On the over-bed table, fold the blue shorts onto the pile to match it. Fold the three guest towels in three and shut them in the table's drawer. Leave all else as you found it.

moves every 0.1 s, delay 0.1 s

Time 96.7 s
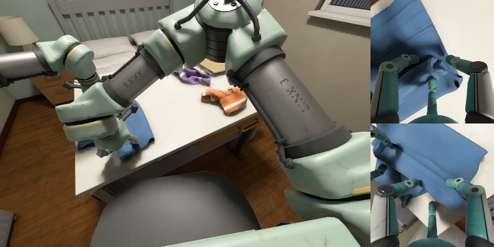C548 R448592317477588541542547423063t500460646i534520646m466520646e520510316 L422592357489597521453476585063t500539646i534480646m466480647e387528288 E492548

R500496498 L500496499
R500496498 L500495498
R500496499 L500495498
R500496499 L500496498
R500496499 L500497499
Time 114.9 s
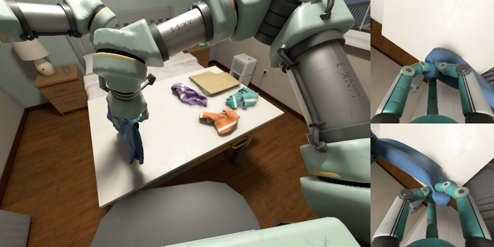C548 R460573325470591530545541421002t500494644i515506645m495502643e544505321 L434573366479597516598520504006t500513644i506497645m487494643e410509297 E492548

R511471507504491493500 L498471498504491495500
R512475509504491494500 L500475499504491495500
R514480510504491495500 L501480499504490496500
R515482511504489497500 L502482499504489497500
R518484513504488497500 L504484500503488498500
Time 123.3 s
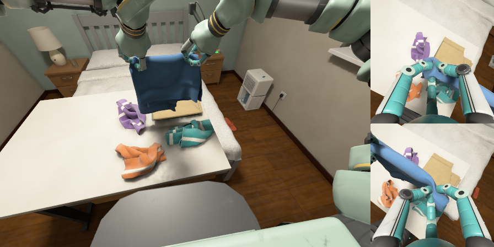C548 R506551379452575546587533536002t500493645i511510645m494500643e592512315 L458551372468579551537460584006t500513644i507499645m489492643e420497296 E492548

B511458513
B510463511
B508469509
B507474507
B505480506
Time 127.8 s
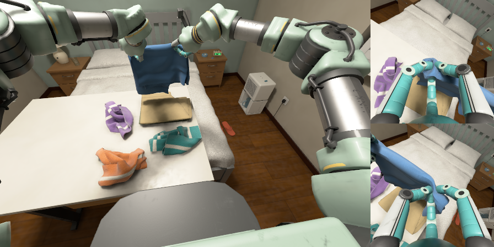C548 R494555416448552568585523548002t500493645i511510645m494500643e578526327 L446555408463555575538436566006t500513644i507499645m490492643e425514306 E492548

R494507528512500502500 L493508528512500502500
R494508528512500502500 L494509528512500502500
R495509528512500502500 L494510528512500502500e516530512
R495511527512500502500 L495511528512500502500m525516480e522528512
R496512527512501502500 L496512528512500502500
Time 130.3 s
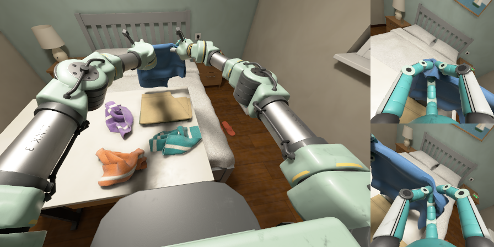C548 R489566445445522581584510554002t500493645i511510645m494500643e552551332 L441566436461524589542419540006t500513644i507499645m490492642e445540316 E492548

hold
hold
hold
hold
hold
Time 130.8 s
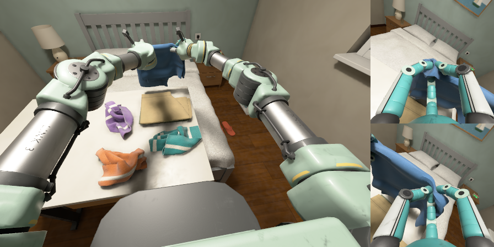C548 R489566445445522581584510554002t500493645i511510645m494500643e552551332 L441566436461524589542419540006t500513644i507499645m490492642e445540316 E492548

hold
hold
hold
hold
hold
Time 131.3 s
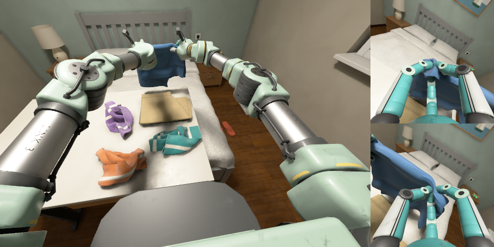C548 R489566445445522581584510554002t500493645i511510645m494500643e552551332 L441566436461524589542419541006t500513644i507499645m490492642e445540316 E492548

hold
hold
hold
R500501493 L499502495
R500505493 L499506495
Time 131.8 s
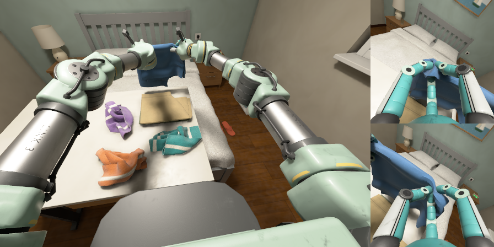C548 R489566445445522581584510554002t500493645i511510645m494500643e552551332 L441566436461524589542419540006t500513644i507499645m490492642e445540316 E492548

R500511493500500500500 L499512495499500500500
R500514493499500500500 L499515496
R500516492 L499517495499500500500
R500517492499500500500 L498518495499500500500
R500517491499500500500 L498518494
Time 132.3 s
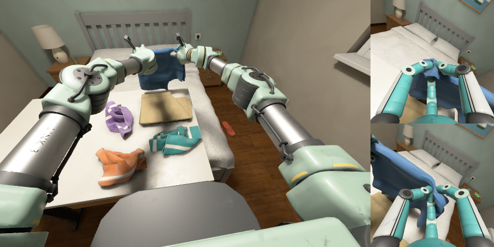C548 R489572444445523580584511554002t500493645i511510645m494500643e552554332 L441572436461525588542420542006t500513644i507499645m490492642e445543316 E492548

R500517491 L498518494499501500500
R501518491499500500500 L499518493499501499500
R501519491499501500500 L499519493498500499500
R501519490499501500500 L500519493
R501519489499500499500 L500519492
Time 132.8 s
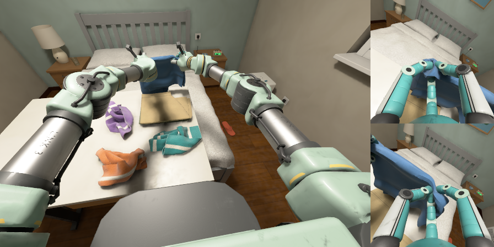C548 R489581443445525580584512553002t500493645i511510645m494500643e552559332 L441581435461528588542420543006t500513644i507499645m490492642e444548316 E492548

R502518489498500499500 L501519491499500500500
R502516488 L501518490498500500500
R501513487 L500514489
R501512486498500500500 L500512488498500500500
R501510484498500500500 L501510487498500500500
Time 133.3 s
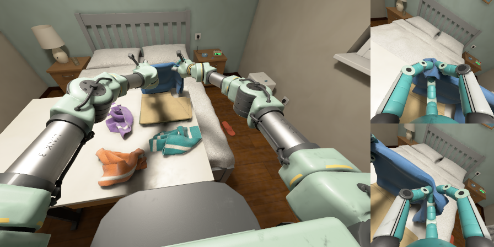C548 R490590441446527579584512553002t500493645i511510645m494500643e554562331 L441590433461530587542421545006t500513644i507499645m490492642e443551316 E492548

R502509482497500500500e514500500 L501509486498500499500
R503508479497500500500e519506499 L502508483497500499500
R503507477497501500500e521513497 L501507481
R503507476497501500500e521518495 L503506479497500500500
R503506475498500499500 L503506478497500500500
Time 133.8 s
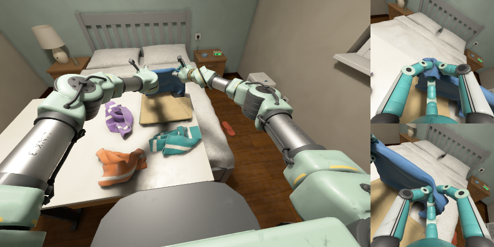C548 R491595435446531578584515552002t500493645i511510645m494500643e561564331 L442595427462533586542423548006t500513644i507499645m490492642e438549316 E492548

R503504474498500499500 L503504476497500500500
R504503474498500499500 L503503476497500499500e493488499
R503501477498500500500 L502502478e495489499
R503500482 L502500482e498491499
R501500488 L500499488499499500500
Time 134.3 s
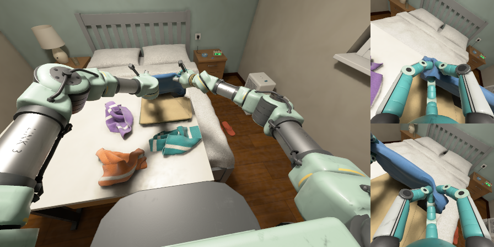C548 R492597426446534577584516552002t500493645i511510645m494500643e572571329 L444597418462537585541424551006t500513644i507499645m490492642e433542315 E492548

hold
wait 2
L499498498500500500500
hold
hold
R501499494499500499500 L500500495499500500500
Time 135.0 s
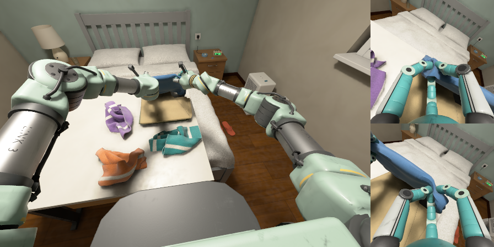C548 R492597424446535577584516552002t500493645i511510645m494500643e574572328 L444597416462538584541425552006t500513644i507499645m490492642e432540315 E492548

R501501491498500499500 L501502491498500500500
R502504486496500499500 L501504486497500499500
R502506482495500499500 L502506482496500499500
R503508480494500499500 L502508480495500499500
R503508479494500499500 L503509479494500499500
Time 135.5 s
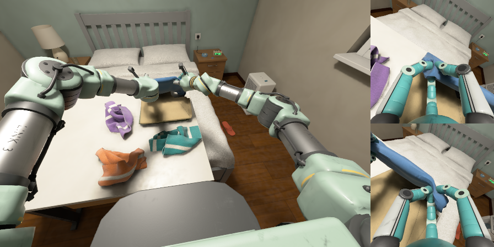C548 R493599420446539575584517551002t500493645i511510645m494500643e576572327 L445599412462541583540427555006t500513644i507499645m490492642e430538314 E492548

R503509480494500499500 L502509480494500499500
R503509480495500499500 L502508481494499499500
R502509480495500499500 L502509481494499499500
R503509481494500499500 L502509481495499499500
R503510481494500499500 L502510481495500499500
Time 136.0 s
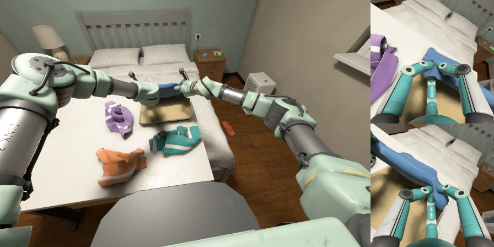C548 R494604412447546571584520550002t500493645i511510645m494500643e581572326 L446604404463549579539431561006t500513644i507499645m490492642e428536313 E492548

R503510481494500499500 L502510481495500499500
R502510481495500499500 L502510481495500499500
R503510482496500499500 L503511481495500499500
R502511482496500499500 L502511481496500499500
R502511481496500499500 L502512482496500499500
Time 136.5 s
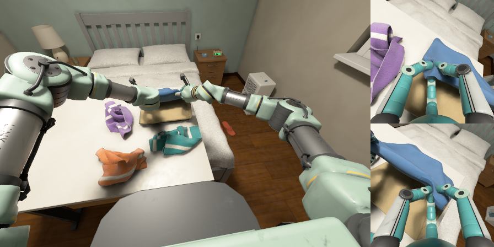C548 R496609404448552567585523548002t500493645i511510645m494500643e585573325 L447609396463555575538435566006t500513644i507499645m490492643e426536313 E492548

R502511482496500499500 L502512482496500500500
R503512482497500499500 L502512482496499500500
R503513482497500499500 L502512482496499500500
R503513482496500500500 L502512483496500499500e501504501
R502512483496500500500 L502513483496500499500
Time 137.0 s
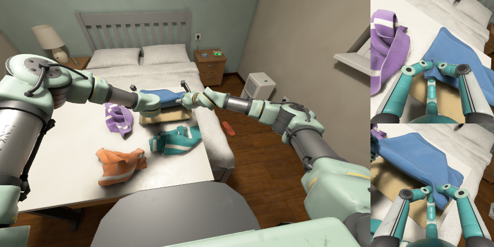C548 R497616397448556564585524547002t500493645i511510645m494500643e588576323 L449616389464559572538439570006t500513644i507499645m490492643e426537313 E492548

R502512483496500500500 L502512483497500499500
R502513483497500499500 L502513483497500499500
R503513483 L502513483497500500500
R502513484498500499500 L501514483
R502513484 L502514484498500500500
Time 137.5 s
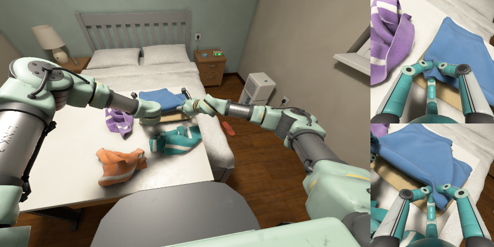C548 R498622390449560562585526546002t500493645i511510645m494500643e590579321 L450622382464563569538442572006t500513644i507499645m490492643e425538313 E492548

R502511486498500500500 L501512486498500499500
R501508489 L501509489
R501504493499501500500
R500501496
hold
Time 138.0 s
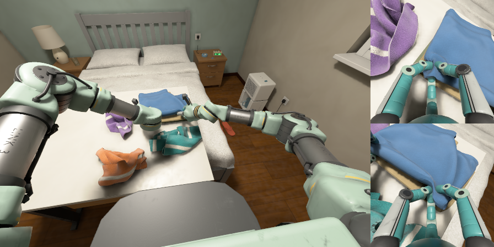C548 R499627386449561561585527545002t500493645i511510645m494500643e592582319 L450627378465565568537443573006t500513644i507499645m490492643e425541313 E492548

hold
Rt500523484i472481476m527487477 Li470515474m524516481
R500499498t500512491i481486485m517493487 Lt500487492i480509484m516511489
Rt500491499i501497497m495506499 L499500498t500505500i503496498m497500500
Rt500479501i515506501m479515503 Lt500518503i519486502m484492504
Rt500478502i518509502m476518504 Lt500520503i522484502m481491504
Rt500476502i517510502m477517504 L500498499t500519502i523484502m481490503
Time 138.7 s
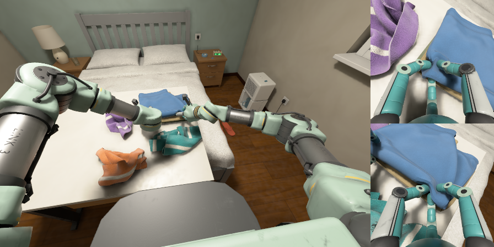C548 R499627386449561561585527544023t500480645i519511645m484508644e592582319 L450627378465565568537443574023t500523646i516492645m485490644e425541313 E492548

Rt500488501i508505501m488508502 Lt500508500i510493500m481490503
R500501500499500500500t500496501i502501501m490506502 Lt500501500i502499500m482489503
R500502500t500501500i498499500m496502501 Lt500497500m482489503
Rt500509498i489494497m507495498 L501502499499500500500m482489503
Rt500516495i480489492m517489493 Lt500499500m482489504
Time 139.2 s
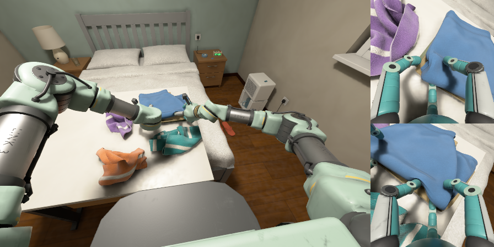C548 R499626386449561560585527544049t500466646i529517647m475515645e592582320 L450626378465565568537443574047t500534647i529483646m476487644e425541314 E492548

R499501498i482489492m517489493 Lm481488504
Rt500507498i492495497m509495497 L501503497m480487504
R499499498500499500500t500501501i500500502m500500502 Lm479487505
Rt500497503i504503504m496503504 Lm478486505
R500499499t500496503i505504504m495503504 L502503497m478485505
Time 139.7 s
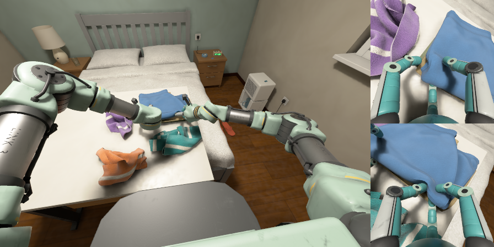C548 R499627386449562560585527545019t500479643i515508642m488507642e592582319 L450626378464565567537444574047t500533647i529483646m475487645e425540314 E492548

Rt500498502i503502502m497502503 L502504497m478484504
R500499499 Lm477484504
L502505497499500501500m477483503
R500499498i501501501 L502505496m476483503
Rm499500501 Lm476482503
Rt500499501 Lm475482503
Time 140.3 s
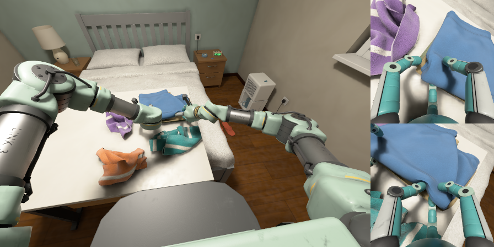C548 R499627386449562560585527545027t500477646i519511645m484509646e592582319 L450626378464565567537444574048t500533647i529483646m474486646e426540314 E492548

Lm475481503
Lm474480503
hold
Rt500501500 Lm473479502
Lm473479502
hold
R499499500m501500500 Lm472478502
hold
R499500500 Lm471477502
Lm471477501
hold
Lm470477501
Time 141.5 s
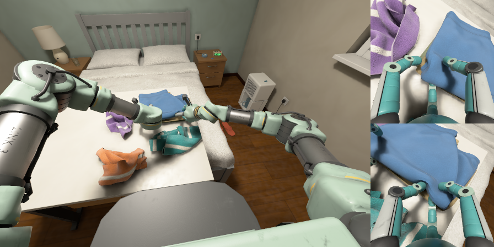C548 R499627386449562560585527545027t500477646i519511646m483510646e592582320 L450626378464565567537444574049t500533647i529483646m473485647e425540314 E492548

hold
R500497496 L501506493m470476500
R500494490499500500500 L503504486498500500500
R501490481498500500500 L505501477497501500500m470476500
R503485474497501499500e510489500 L506496471496501499500
R505481470496501499500e512485500 L503487472496501499500m508508500
R508478471495500499500t500493500i507504500m490505500 L498483476495500499500m521515500
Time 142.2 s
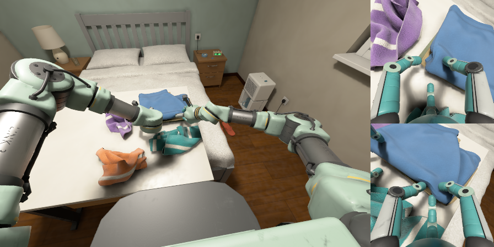C548 R499625380449563559585528544027t500477646i519511646m483510646e594581318 L452626371465567565537446576070t500533647i529483646m447464648e425538313 E492548

R510477475494500499500t500490500i509505500m488507500 L492481483494500499500m523518499
R512476479493500499500 L489480487494500499500m514511498
R513475482493500499500 L486479489493500499500m507506499
R515474483493500499500 L485477489493500499500e484479489
R516473484493500499500 L483475489493500499500
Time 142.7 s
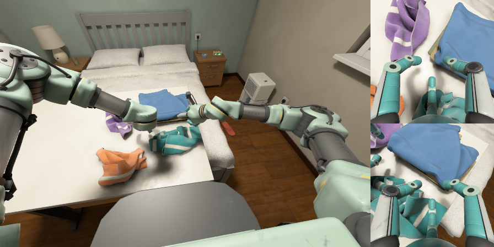C548 R504616370450568553586531541049t500467646i528516646m472516646e601572318 L449619363466573559536452580052t500533647i529483646m470482647e419530310 E492548

R518472486493500498500 L483473488493500499500
R519471488493499498500 L481471488493500499500
R521469490493500499500 L480470488493500499500
R523468492493500499500 L478468487493500499500
R524467494493500499500 L477467486493500499500
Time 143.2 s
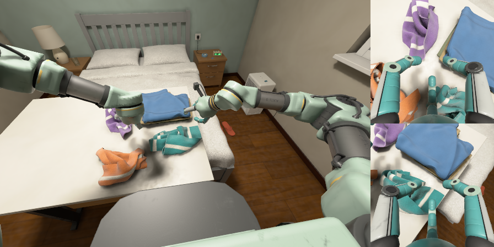C548 R512604364452575546586533538050t500467646i528516646m471517647e608562316 L442607358467580551536460585050t500533647i529483646m471483647e410519303 E492548

R526466497493500499500 L476465486493499499500
R528465500493500499500 L475463485493499499500
R530464503493500499500 L474461485493500499500e475484473
R532463506493500499500 L472459484493500499500e474486471
R530466508493500499500 L473462486494500499500
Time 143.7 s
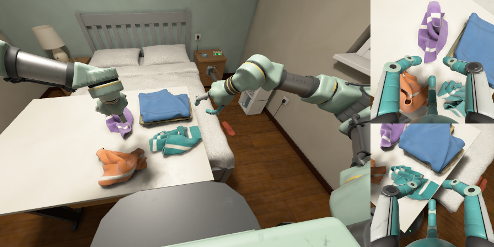C548 R524590363453580538587536534050t500467646i528516646m471517647e616551312 L431593352469585542535469588050t500533647i529483646m471483647e399509291 E492548

R526471508494500499500 L477468488495500499500
R518480506 L485478492
R510489503 L492488495498500500500
hold
hold
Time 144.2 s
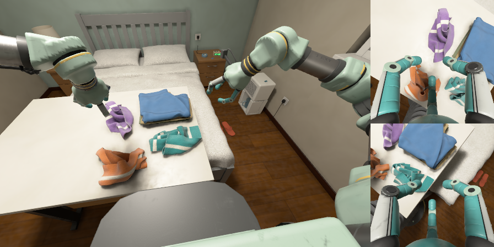C548 R535579367453583532587537532050t500467646i528516646m471517647e619545309 L423580348470588537535474590050t500533647i529483646m471483647e392504281 E492548

hold
hold
R499498498
hold
R499498498 L499499498
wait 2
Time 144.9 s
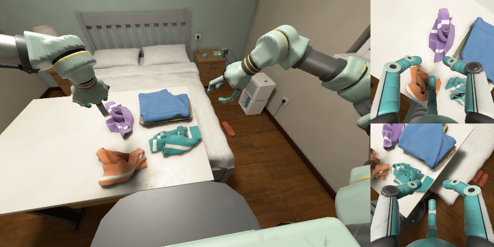C548 R535579367454583532587537531050t500467646i528516646m471517647e619545309 L423580348470588536535475590050t500533647i529483646m471483647e392504281 E492548

hold
R498501498499501499500t500504500i497498500m503498500 L502501499499497498500t500496500i497502500m504503500
R497504498498502498500t500504499i496498499m505497499 L506503498497493496500t500495500i496502500
R495508499496503497500t500513496i485491495m516491494 L510507498495488493500i496502500
R494511500495504496500t500503499i497498499m504498499 L513509498494485492500t500496499i495503499m505503498
R493513500494505495500t500511497i487493495m513493495 L514511498494483490500t500490497i488507496m513507495
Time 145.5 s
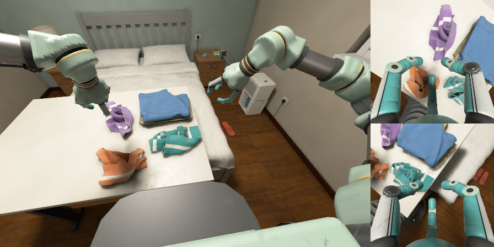C548 R534580366456584531589536529038t500472645i523513645m477513645e618545310 L424582347471590532528476593042t500529647i526485646m475486647e393505283 E492548

R492514498494506495500t500495502i506504503m493504503 L515511497494483490500t500500501i499500500m501500500
R492513498494506495500t500495502 L515511496493483489500t500503501m497498501
R492513498494506496500 L515510496493483489500
R492513499493505496500 L515511497493483489500
R492514499493505496500 L515511497493482490500
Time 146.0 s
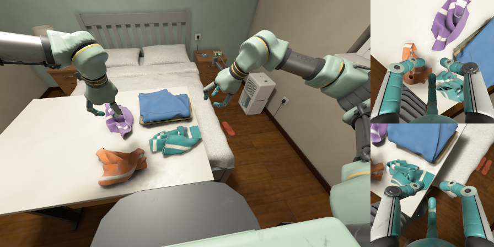C548 R531587366464590526593532518039t500472646i524514646m476514646e612544315 L431587346479597516499484599037t500528647i523486646m477487646e395510289 E492548

R492514499493505495500 L515511497493482490500
R493514499494506495500 L516511497493482489500
R492513499494506495500 L515511497494483489500
R492513499494506495500 L515511496493483489500
R492513499494505495500 L514511496493483489500
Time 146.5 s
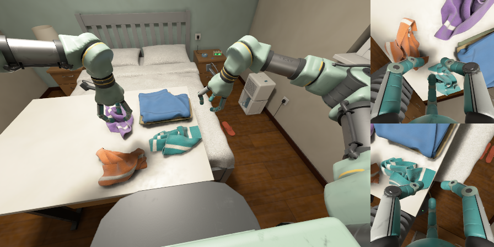C548 R528594366472594519596527507041t500471646i525515646m475515646e605545319 L438593345493600501471497596039t500528647i523486646m476486646e396517293 E492548

R493514499494505496500 L514511496493482489500
R493514499494505496500 L515512496494483490500
R493514499494506496500 L515511497494483490500
R492513499494506495500 L515511497493483489500
R492514499494506495500 L514511497493482489500
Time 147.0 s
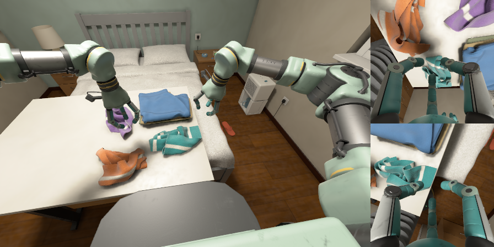C548 R525600366480597512598521497041t500471646i525515646m475515646e598545323 L446598344510599492448512585039t500528647i523486646m476486646e395525295 E492548

R492514499494505495500 L515512496493482489500
R492514499494505496500 L515512496494482490500
R493514499494505496500 L515511496494483489500
R493514499494506496500 L515511496493483489500
R493514499494505495500 L515511495493483489500
